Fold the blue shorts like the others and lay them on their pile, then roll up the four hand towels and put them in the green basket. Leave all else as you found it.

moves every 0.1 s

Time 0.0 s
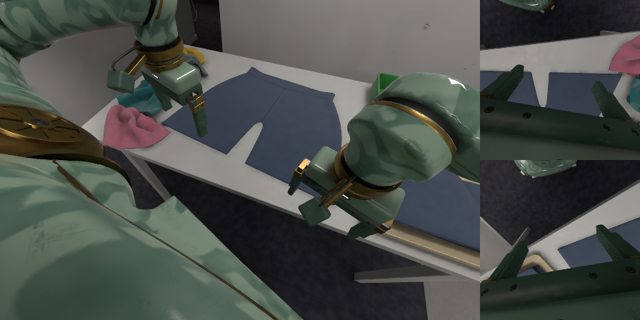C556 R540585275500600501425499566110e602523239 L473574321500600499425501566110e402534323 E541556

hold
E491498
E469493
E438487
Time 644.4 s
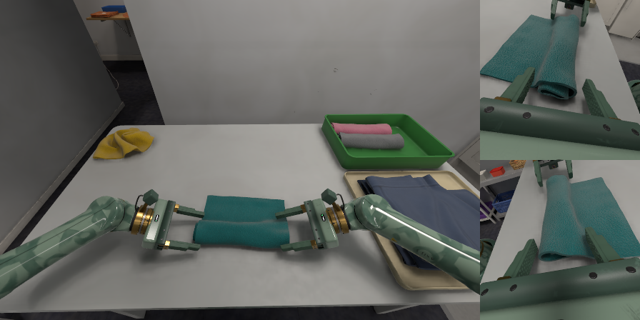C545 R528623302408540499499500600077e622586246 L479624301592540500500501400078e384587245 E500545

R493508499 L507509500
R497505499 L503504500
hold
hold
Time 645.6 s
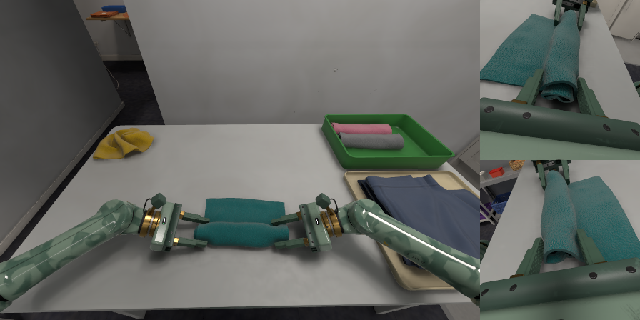C545 R526625302408539499499499600053e620588246 L482626302592539500500500400053e387590246 E500545

R500499500500500500490 L500500499500500500490
R500500500500500500490 L500500499500500500490
R500500499500500500497 L500499500500500500495
hold
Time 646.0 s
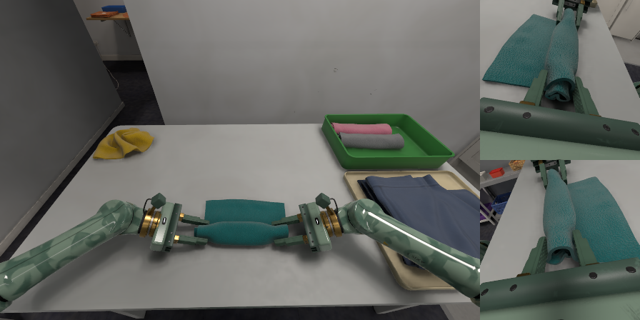C545 R526625302408539499499499600040e620588246 L482626302592539500500500400040e387590246 E500545

R500500500500500500497
L500500499
hold
hold
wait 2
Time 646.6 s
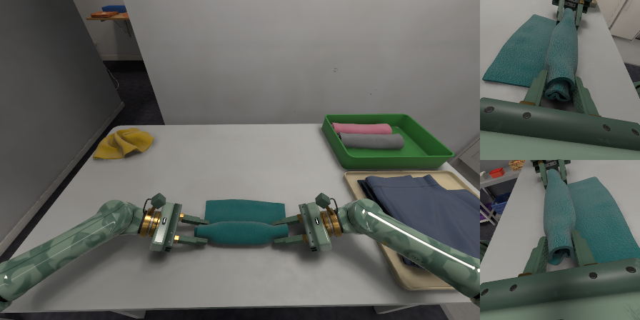C545 R526625302408539499499499600037e620588246 L482626301592539500500500400040e387590246 E500545

R500499499500500500503
hold
R500500500500500500497
hold
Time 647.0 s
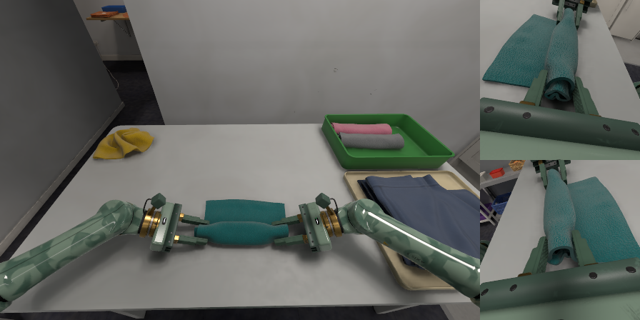C545 R526625302408539499499499600038e620588246 L482626301592539500500500400040e387590246 E500545

hold
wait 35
R501499499500500500490 L500500500500500500490
R501499499500500500490 L500500500500500500490
R500500500500500500497 L500500500500500500494
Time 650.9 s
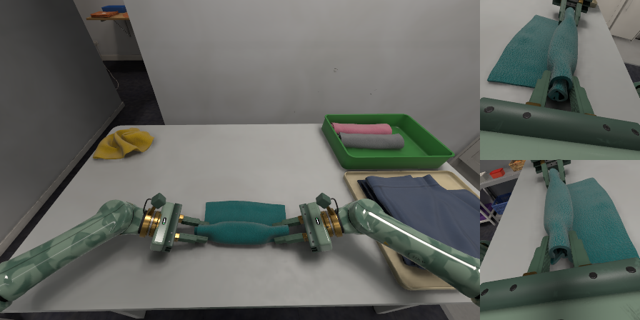C545 R526625302408539499499499600026e620588246 L482626302592539500500500400031e387590246 E500545

hold
hold
hold
R500500500500500500490 L500500499500500500490
R500500500500500500490 L500500499500500500490
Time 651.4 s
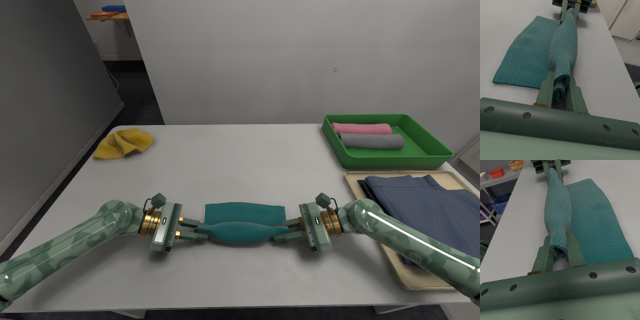C545 R526625302408539499499499600020e620588246 L482626302592539500500500400019e387590246 E500545

R500500499500500500492 L500500500500500500494
hold
hold
R500501500500500499500
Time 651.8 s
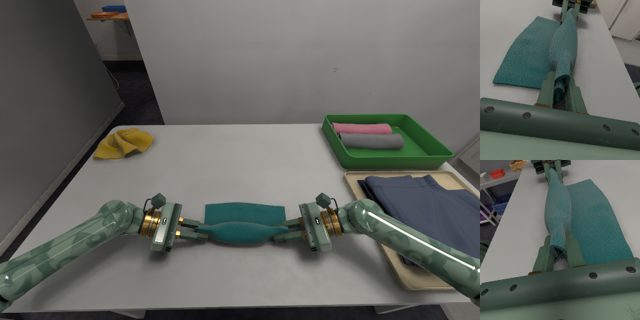C545 R526625302408538499499499600018e620588246 L482626302592539500500500400017e387590246 E500545

R500501500500500499491 L499500500500500501492
R500501500500500499491 L499500500500500501492
R501501500500500500491 L500500500500500500492
R501501500500500500491 L500500500500500500492
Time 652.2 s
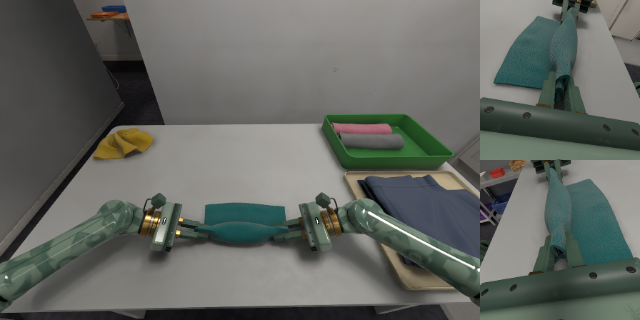C545 R526625302408538499499499600017e620588246 L482626302592539501500500400015e387590246 E500545

R500501499500500499491 L499500499500500500493
hold
L500500500
R501501500
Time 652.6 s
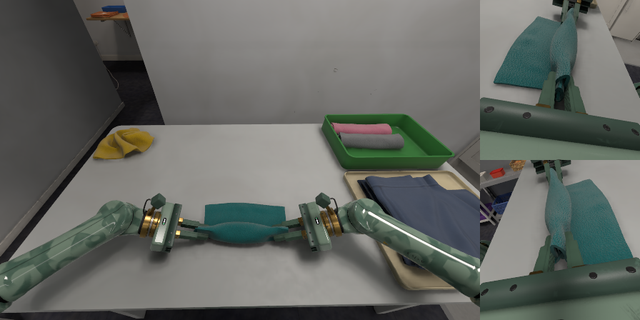C545 R526625302408539499499499600017e620588246 L482626302592539501501500400015e387590246 E500545

hold
hold
R501491501501501500500 L499490502502501500500
R502480504503501501500 L499479505504502500500
R502474506507499501500 L499474508507503499500
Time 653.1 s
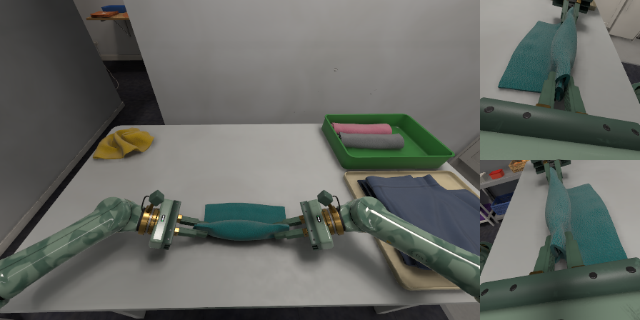C545 R526621303408538501499497600016e621587246 L482622302592539501500503400015e386588247 E500545

R502475506510498502500 L499475509511504498500
R502480507513497502500 L499480508514505498500
R502485507515496502500 L499485507516506498500
R501488507516495502500 L499488507517506498500
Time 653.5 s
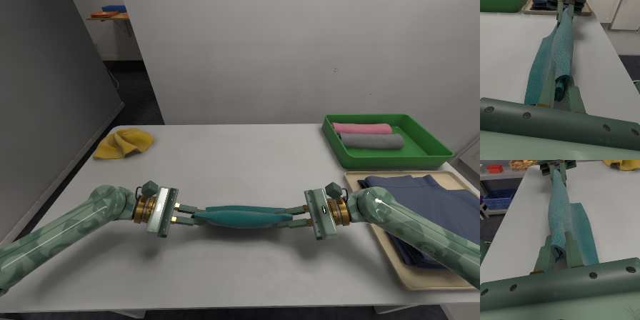C545 R527612306407536503495479598016e622585247 L482613306593536501493522403014e386587248 E500545

R501490507517495502500e495508498 L499489506517505498500
R500492506517495502500e494509497 L499491505517505498500
R500493505517495502500 L499493505517505498500
R500493505517495502500 L500494505517505498500
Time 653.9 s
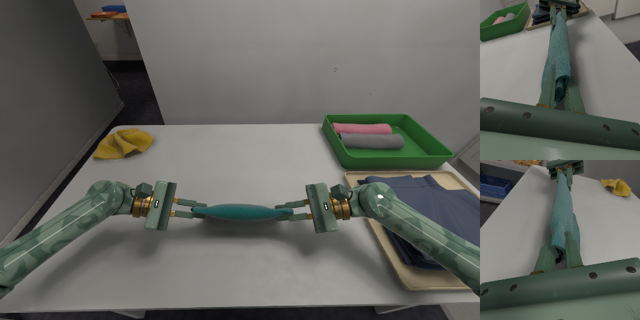C545 R527609308405532505489456589015e620588246 L482610309595532503488544411014e387589248 E500545

R501494505516495502500 L500494505517505498500
R501495505516495501500 L499494504517506499500
R500496505516494500500 L499495504517506500500
R500496505516494499500 L500496504517506501500
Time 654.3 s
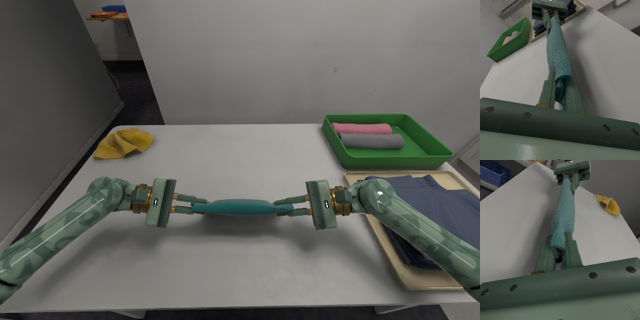C545 R526606310404529504484436575015e618591246 L482607311595530503482565426014e389591248 E500545

R501496504517494499500 L500496504516506501500
R501496503517494499500 L499495504516506501500
R501496504516494499500 L499495504517506501500
R501496504516494499500 L499496504517506501500
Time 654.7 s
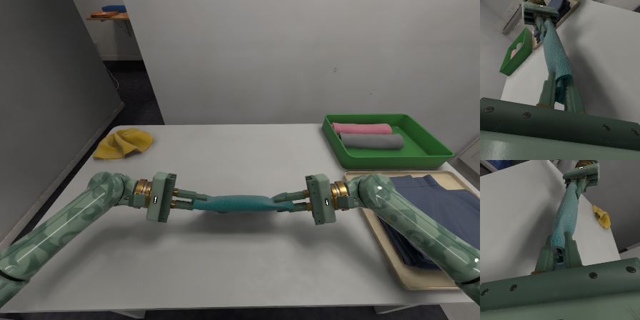C545 R527605312405530503477420556014e616592248 L482606313595530502476580445014e391593250 E500545

R501496504516494500500 L499497504517507501500
R501496503516494500500 L499497503517507501500
R501497503517494499500 L499497503517506501500
R501498503517494499500 L499497503517506500500
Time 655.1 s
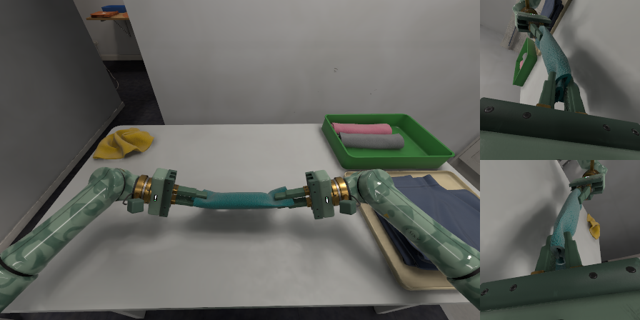C545 R526604314405530502473410533014e614593249 L482605314595531501472590468014e393594251 E500545

R501498503516494499500 L499498503516506500500e508506501
R501498503516494499500 L499498503516506501500
R501498503517494499500 L499499503517506501500
R501499503517494499500 L499499502517507501500
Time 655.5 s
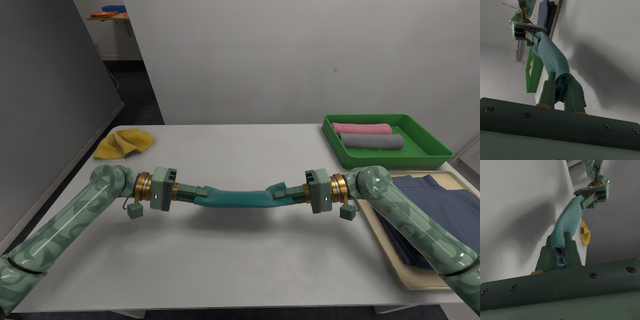C545 R526603315405530501470405509013e611595250 L482604316595530501470595492014e396596252 E500545

R501500503516494498500 L499500502517507502500
R501500502516493498500 L499500502517506502500
R501499502515494498500 L499500502515506502500
R501499501510496499500 L499500501510504502500
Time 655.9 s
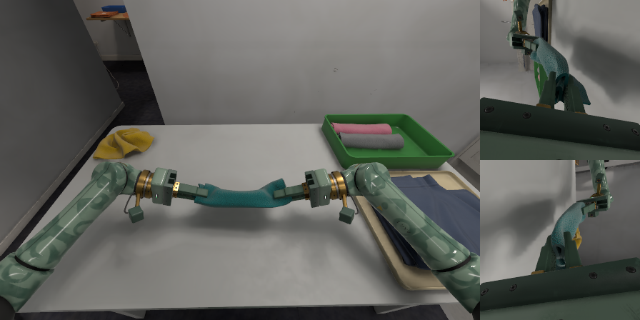C545 R526603316405532500468406484013e609596251 L482604317595532499468593517014e398597253 E500545

hold
hold
hold
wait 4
R501500501507498499500 L499500500507503501500
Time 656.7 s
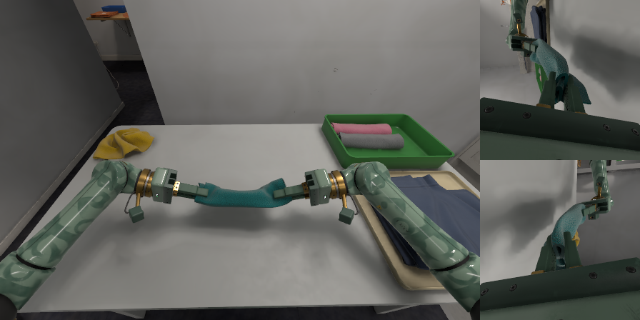C545 R526603317405532500468407481013e609596251 L482604317594533499468593520014e399597253 E500545

R501501502513495498500 L499501501514505502500
R501501502516494498500 L499501501516506502500
R501501501516494498500e494505501 L499501501516507502500
R501501501516494498500 L499501502517507503500
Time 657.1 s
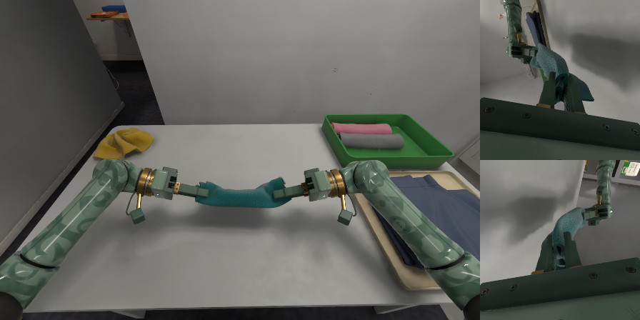C545 R526604317406535500468414459013e607598252 L482605318594535499469586541014e400598254 E500545

R501501502516493498500 L499501502517506503500
R501500502517493497500 L499501501517506502500
R501501502517494497500 L499501501517507502500
R501501502516494498500 L499501502516507503500e507503501
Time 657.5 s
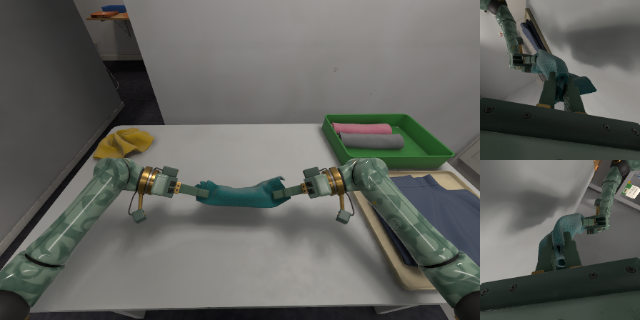C545 R526604318407538500470428438013e605599253 L483605319593537500472572563014e402599254 E500545

R501501501516493498500 L499501502516507503500
R501502501516493497500 L499502501516507503500
R501502501516493497500 L498503501516507503500
R501502501516492497500 L498503502516508503500
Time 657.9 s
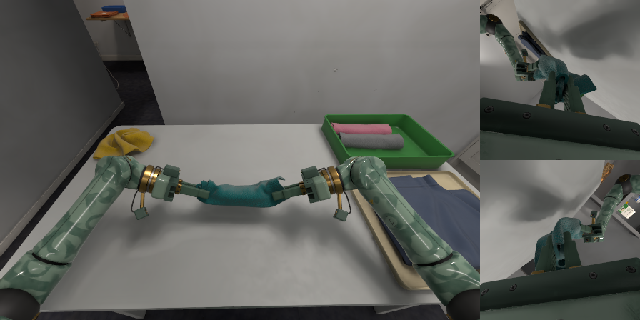C545 R526605319408540500476445420013e603600253 L483606320592540499476555580014e405601255 E500545

R502503502516492497500 L499503502516508503500
R502504502516493497500 L499503501516507503500
R501504502515493497500e493505501 L499504501516507503500
R501504501515492497500 L499505502516508503500
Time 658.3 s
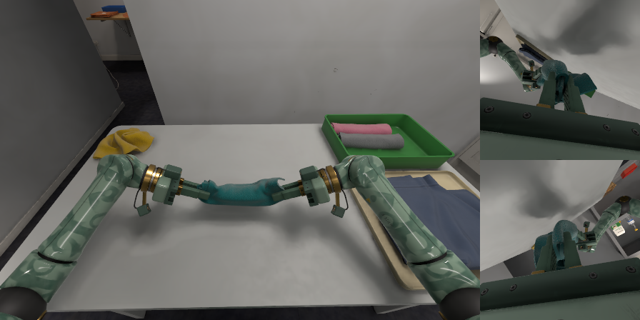C545 R526607320410544500483465408012e600601254 L483608320590543499484534593014e407601255 E500545

R501505502516492497500 L499506503516508504500
R501506503516492497500 L499506503516508504500
R501508503515492496500 L499507503516508504500
R501511504515492496490 L499511504516508504500
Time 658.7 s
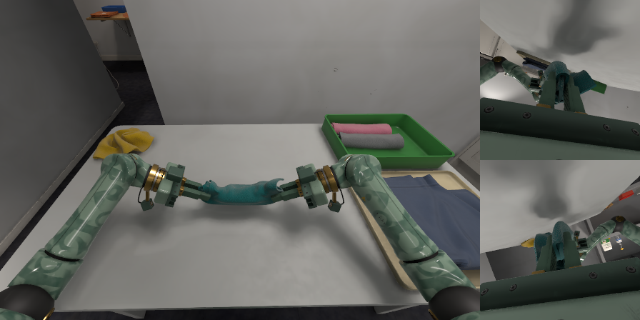C545 R525609321412547500493487401012e598602255 L483610322588547499494512599014e409602256 E500545

R501515505515492495500 L499514505515508505500e511504502
R501517506515491495494 L499516506515509505500
R501517507515491495494 L499517507515509506500
R501517509514491494494 L498518509515509506500
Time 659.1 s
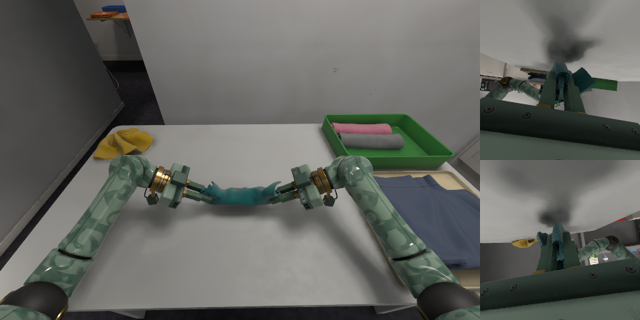C545 R525616324415552500506509401011e594603256 L483617324585552499507491599014e414604258 E500545

R501517511514491494500 L499517511514509506500
R502514513511493495500 L498514513511507505500
R502510514508495496500 L499510514508505504500
R502505510 L499505509
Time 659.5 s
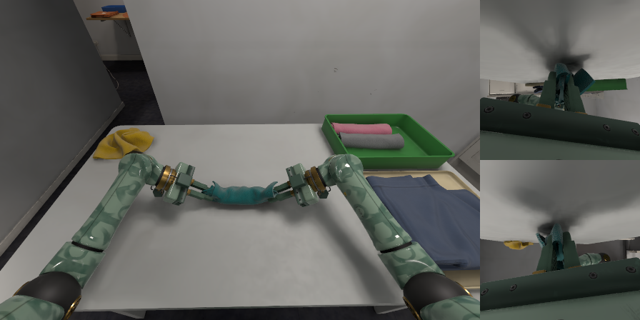C545 R525622329418557499517523404011e590603260 L483623330582557499518476595014e418603261 E500545

L499502503502501502500
hold
R501500500501500499500
hold
hold
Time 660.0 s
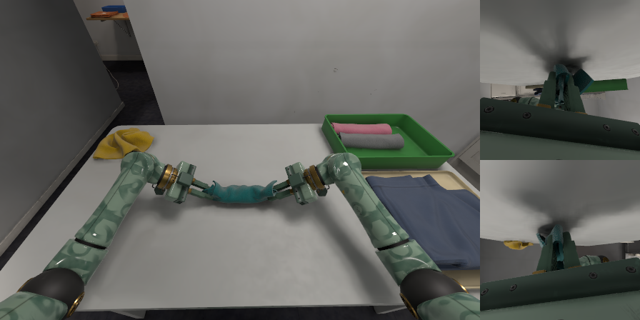C545 R525622330418558500517524405011e589603261 L483624331582558499518475595014e418603262 E500545

R504501500501500498511 L496500500501500501510
R507500500502500498521 L492500500501500502519
R514499500e505499498 L485498500
R519496500e508497498 L481495499
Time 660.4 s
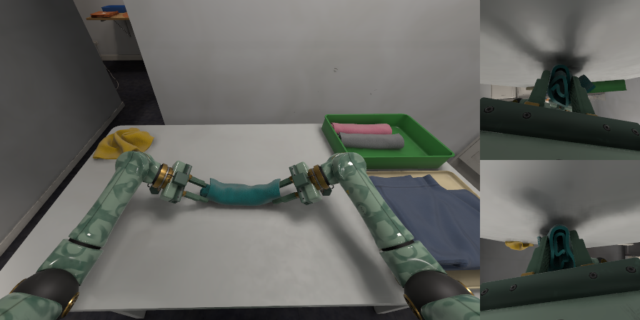C545 R530622331419559501518526405032e590603260 L479623331581559500519474595033e416602262 E500545

R522494500500500499500e512495499 L479494499
R522492500500500499503 L479493499
R521490499 L479490500
R519489499 L480488500500500500503
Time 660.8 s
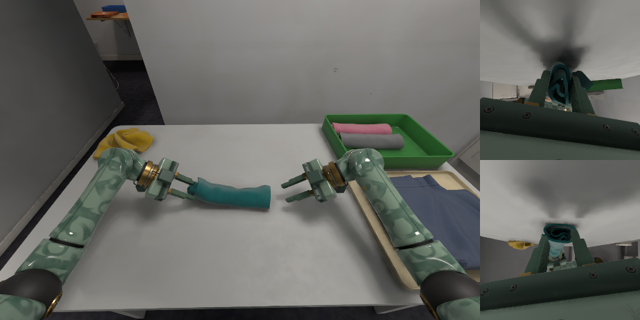C545 R539619330420560501518526405035e596600260 L470620331581559500519474595035e410600261 E500545

R515491500 L485490500
R510493500 L490493499
R505496500 L495496499
R502498499
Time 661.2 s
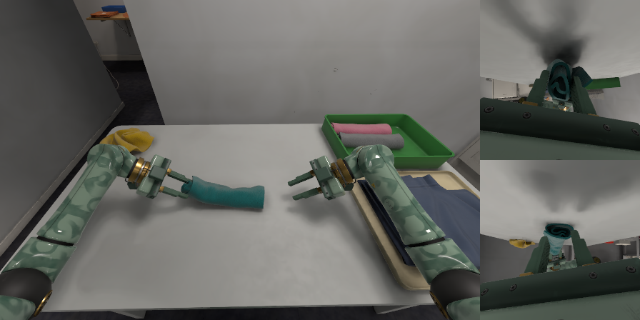C545 R542616331420560501518526405035e600598260 L466617331580559500519474595036e407598261 E500545

hold
hold
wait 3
L500504499499500500507
R500499500 L500509497498499500531
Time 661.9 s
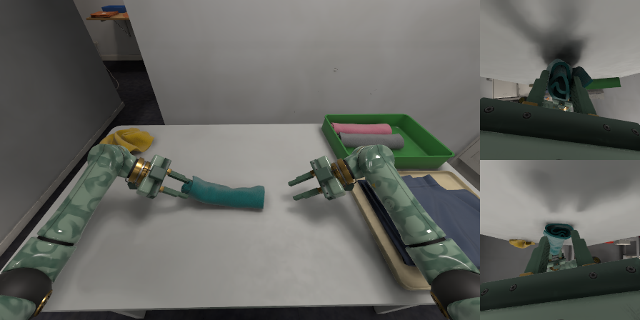C545 R543616330420560501518526405035e600598260 L466618331581559500519475595043e407598261 E500545

L500511494496498499500
L497509493495497499500
L489504495497497500500e496502494
L482498498e493498497
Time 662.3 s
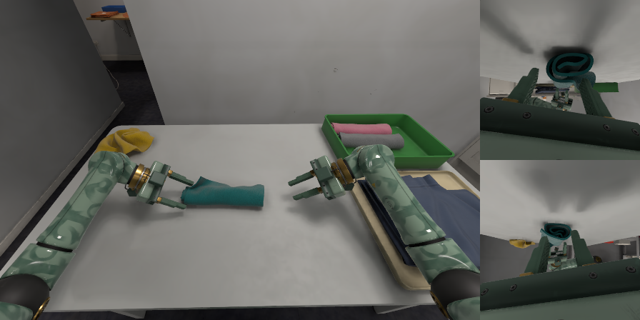C545 R543616331420560501518526405035e600598260 L464622329581559499515480597067e406599258 E500545

L480493500500500502500
L482490501500500503503
L487491500
L491493499500500501500
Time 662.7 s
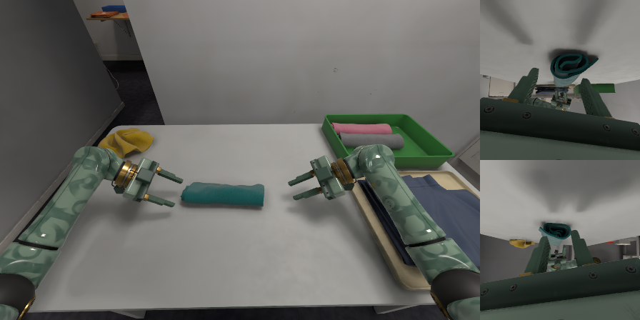C545 R543616331420560501518526405035e600598260 L457619329579561500515481597067e402596258 E500545

L496496499
L498498500500500501503
hold
hold
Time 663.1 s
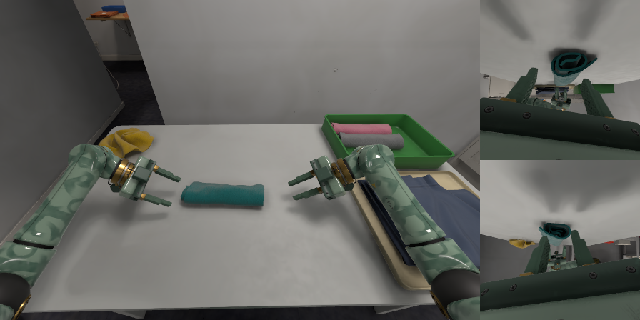C545 R543616331420560501518526405035e600598260 L455618329579562500515481597070e401596258 E500545

hold
hold
R495495500499502498504 L500496500500499502500
R490491501499504494513 L501491501500497506505
R484487502499506490500 L501486502499495510500
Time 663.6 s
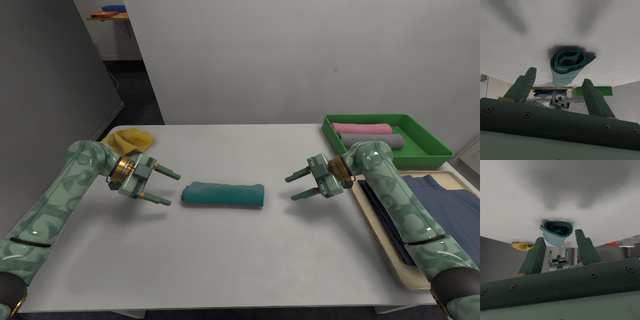C545 R540614331424565503516523404048e600598260 L456615329575566502514482597075e400595259 E500545

R479485503498508487508 L501484503499493512506
R477485503497509486500 L502486504500493513500
R477487502497509486508 L504489504500493513504
R477491501498509486500e488491520 L505491504499493513500
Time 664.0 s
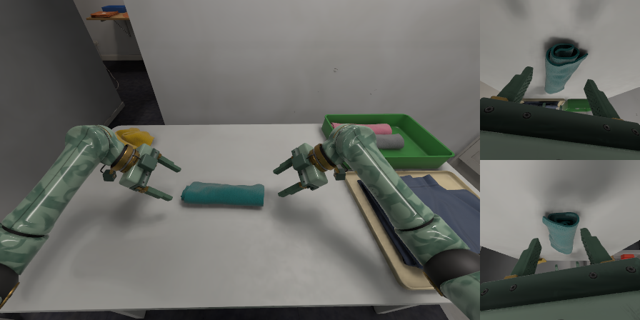C545 R530609332440579509507517402064e598593268 L457610331560580508506485599083e397590262 E500545

R477494501498509486511 L506493504499493513506
R476498500499508486500 L507497503500494514500
R475500500500506485512 L510500503501495515505
R473502499501504484500 L516503502501496516500
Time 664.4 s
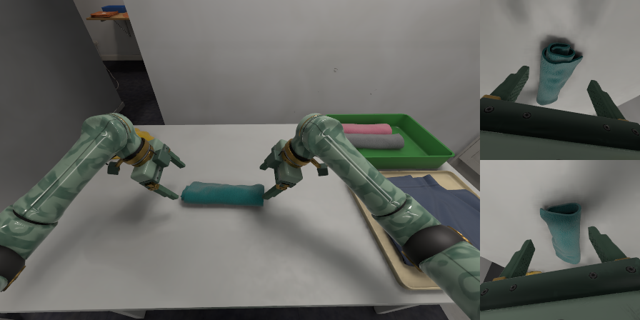C545 R519608332459590514499515401087e591589277 L461609333541590513501486599094e399586269 E500545

R472505498501503484513 L521505502501497516506e520496520
R476508498502502484500 L521508502502497516500e523498520
R481511499502502484500 L517511502502497516500e522498518
R487520500501502487500 L511520503501498513500e519503510
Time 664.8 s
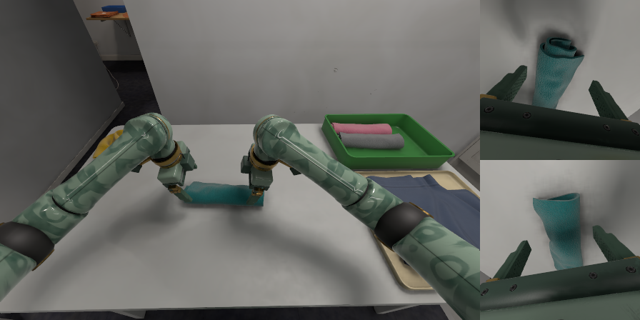C545 R509613332482597517499517401100e578584285 L469614334518597516500483599100e407584277 E500545

R493528502501501492500 L506528504501499508500e516510501
R498530501501501495500 L503530503500500505500e512513495
R500525501 L501525502500500503500
R500515500500500499500 L500515500
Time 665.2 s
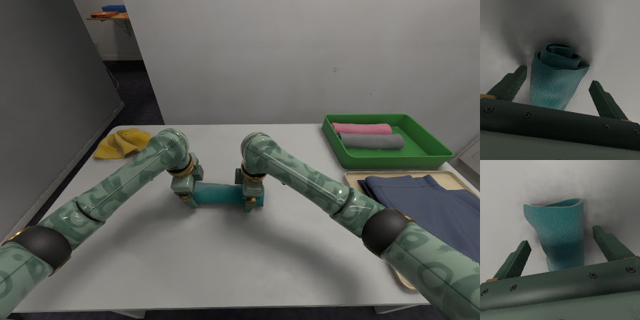C545 R509625333489598517499517402100e573587284 L470626335511598516501484599100e413588277 E500545

hold
hold
hold
R500501500500500500484 L500501500500500500483
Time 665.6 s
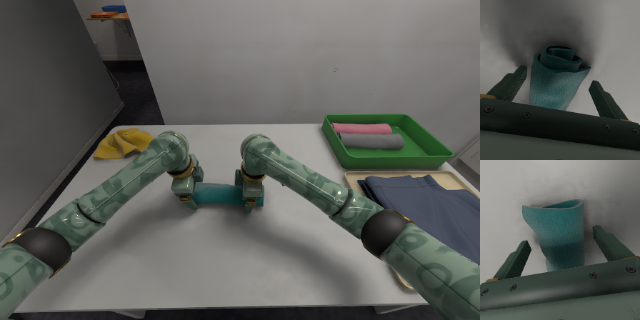C545 R508625333489598517499517402100e573588283 L470626335511598516501483599100e413589276 E500545

R500502500500500500466 L500502500500500500466
R500502500 L500502500
R501502500500500500481 L500502499501500500478
R500502499 L500502499
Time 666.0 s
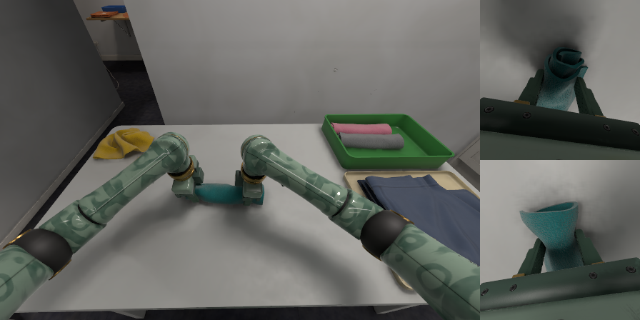C545 R509626333489598517499517402048e572588283 L470627335511598517501483598049e414590276 E500545

R500502499500500500490 L500502500500500500490
R500502499500500500490 L500502500500500500490
R500503500500500500490 L500502500500500500490
R500502500500500500490 L500502500500500500490
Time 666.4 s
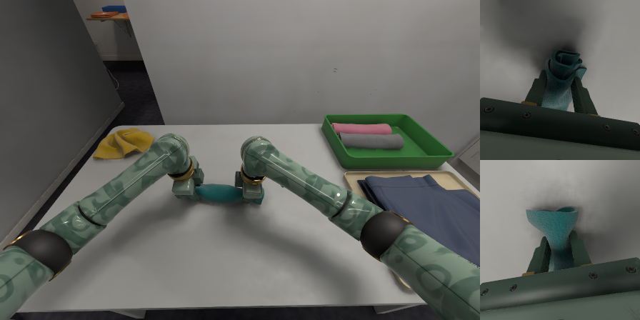C545 R508627333489598517499517402030e572588283 L470628335511598517501483599030e414590276 E500545

hold
hold
R500501500500500500490 L500501499500500500490
R500501500500500500490 L500501500500500500490
